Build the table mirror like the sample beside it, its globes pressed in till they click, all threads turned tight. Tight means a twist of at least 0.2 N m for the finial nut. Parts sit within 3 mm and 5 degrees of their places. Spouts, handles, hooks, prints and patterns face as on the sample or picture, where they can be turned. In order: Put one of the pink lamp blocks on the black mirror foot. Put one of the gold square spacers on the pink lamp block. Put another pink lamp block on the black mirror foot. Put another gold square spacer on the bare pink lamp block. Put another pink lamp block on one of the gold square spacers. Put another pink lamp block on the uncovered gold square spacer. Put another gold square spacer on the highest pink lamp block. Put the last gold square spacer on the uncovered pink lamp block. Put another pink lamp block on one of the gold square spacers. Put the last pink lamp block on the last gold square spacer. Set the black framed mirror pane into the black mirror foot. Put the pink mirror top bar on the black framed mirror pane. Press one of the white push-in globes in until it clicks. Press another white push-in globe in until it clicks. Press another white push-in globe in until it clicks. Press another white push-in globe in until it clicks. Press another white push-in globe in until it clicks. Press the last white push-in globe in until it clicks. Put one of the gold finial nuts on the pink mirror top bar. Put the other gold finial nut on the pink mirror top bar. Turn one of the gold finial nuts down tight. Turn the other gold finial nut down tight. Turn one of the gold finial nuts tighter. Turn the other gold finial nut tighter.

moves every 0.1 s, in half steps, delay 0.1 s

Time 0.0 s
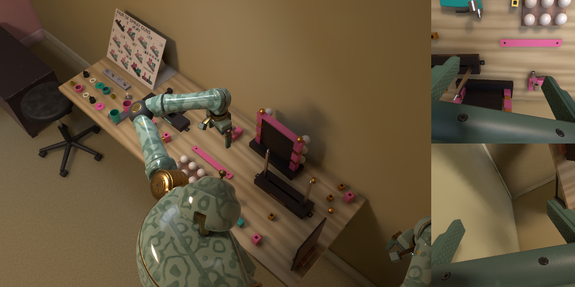C553 R630791353500600500446500584110e593762296 L498818491500600501446500584110e426778491

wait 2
R497500503500498500500
R496502506503494501500
R494506511503492503500
R491508515506488504500e500500500
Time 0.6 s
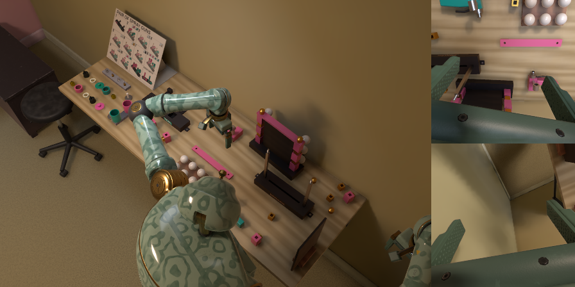C553 R630792354500600501444499583110e593763296 L498818491500600500446500584110e426778491

R487508521509484505500 L499498498
R483508527511482506500e501502502
R479512531512480508500e502502504
R477512536515478509500e502502504
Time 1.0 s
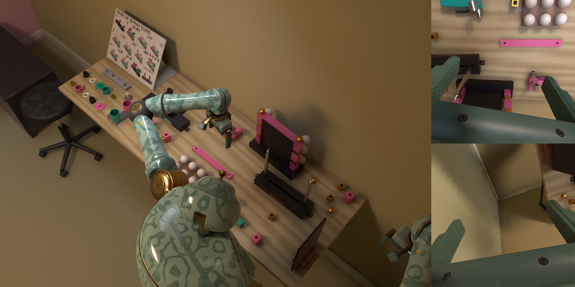C553 R627794359495600507435491575110e594763297 L498818491500600500446500584110e426778491

R473512543517476510500e505508507
R467512549523474512500e504510505
R461512555525474513500e502504504
R456510559529474516500e501504502
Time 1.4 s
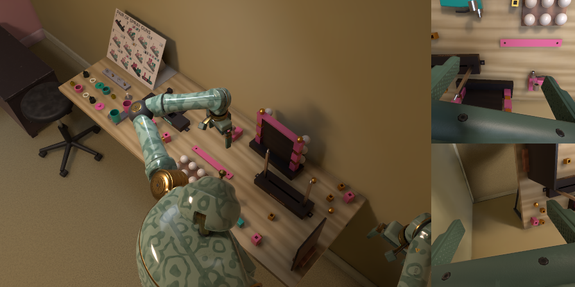C553 R621797368485597519424477560110e594764298 L498818491500600500446500584110e426778491

R451504563531474517500e504512505
R447498567537476519500e505510507
R443492569540480522500e503510503
R440484572543482523500e505510507
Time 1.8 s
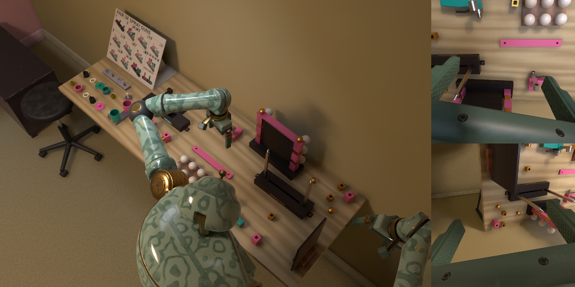C553 R611797382469588536419455538110e595766299 L498818491500600500446500584110e426778491

R439478575544486526500e505514507
R442468576546492530500e505516507
R445460574545498533500e504516505
R454450573546504534500e503514503
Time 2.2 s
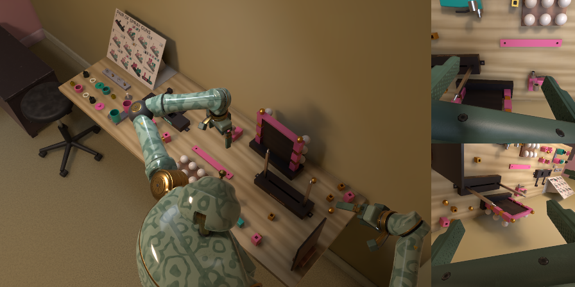C553 R598792398450565557428432513110e596768301 L498818491500600500446500584110e426778491

R463446571546512539500e503516503
R477442567543518542500e504514505 Le500504500
R493446564537524545500e503514507
R510448563531530545500e503514507
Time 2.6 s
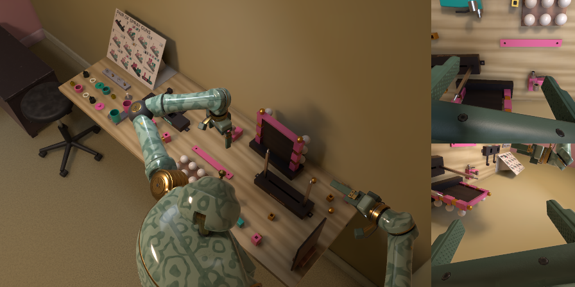C553 R591781412442529576450414495110e597771303 L498818491500600500446500584110e426778491

R526458559525536548500e507520506
R539470553518540551500e505518507
R553490546510544552500e504518505
R562514541499546553500e503520503
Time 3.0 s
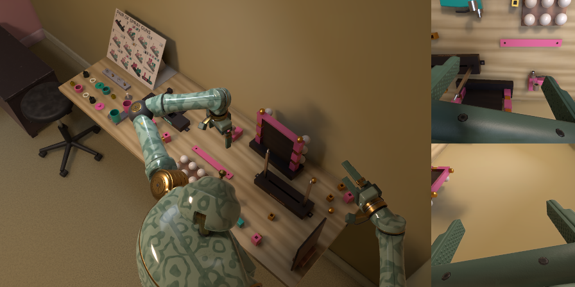C553 R597773424459498591480403489110e598774305 L498817491501600501446500584110e426778491

R566538536490548552500e503520503
R568556529482548549500e503516507
R567568523474548540500e503510512
R558570514467546523500
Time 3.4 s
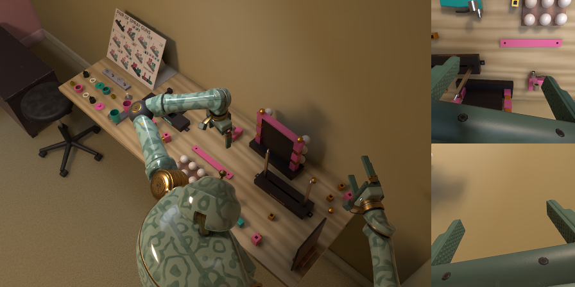C553 R611782432493498600514401499110e599777306 L498817491501600501446500584110e426778491

R545568504460542509500e501504508
R533562494454534500500e501504508
R518560486450524496500e501498513
R503560477446514497500e500496511
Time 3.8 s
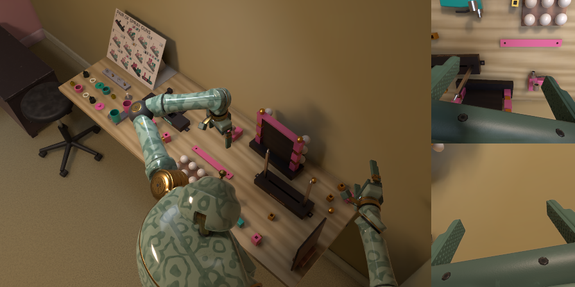C553 R620796433520527594522405522110e599778309 L498818491500600500446500584110e426778491

R490560467444506496500e500496511
R476562460444498496500e500496511
R466558454445492498500e500496511
R460548450445486498500e500496511
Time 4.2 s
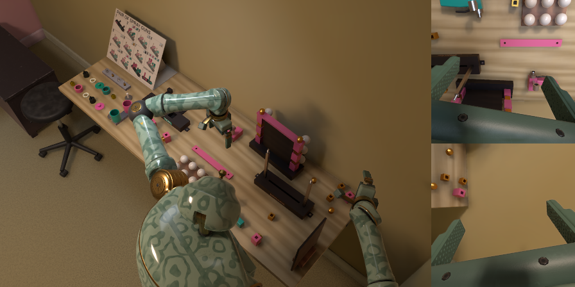C553 R617809426523560576521420556110e599777311 L498818491500600500446500584110e426778491

R454542446445480500500e500494515
R451532443449476498500e500494515
R452526440452472499500e500492509
R454518441456468500500e500494509
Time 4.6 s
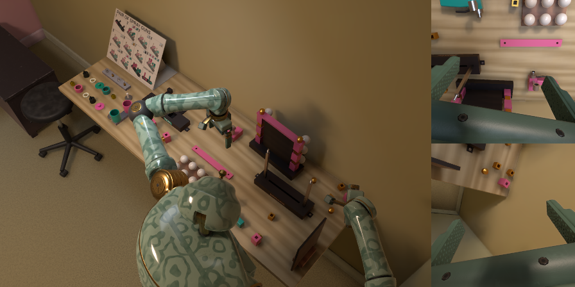C553 R608817414515584552509447584110e599776313 L498818491500600500446500584110e426778491

R458510444459466501500e500494509
R461508445462464499500e500500511
R465502450465464500500e500500511
R470498452470466500500e500496509
